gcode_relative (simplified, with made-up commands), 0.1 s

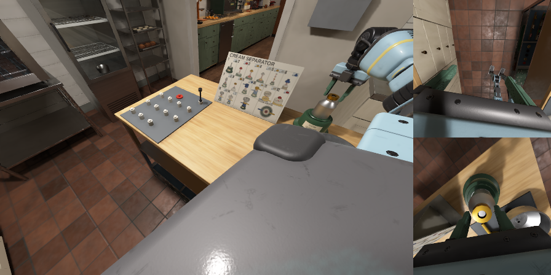R 197 -844 1043, -2 -1 -100, -99 14 2, 53. L 472 410 1160, 0 0 -100, 0 -100 0, 110. Base. Head -40 48. Camera 141 -51 1375, 51 -43 -74, -64 -77 0

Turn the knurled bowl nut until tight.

T1 G91 G1 X0.0 Y0.0 Z0.0 A0.4 B0.0 C12.7 S52.6
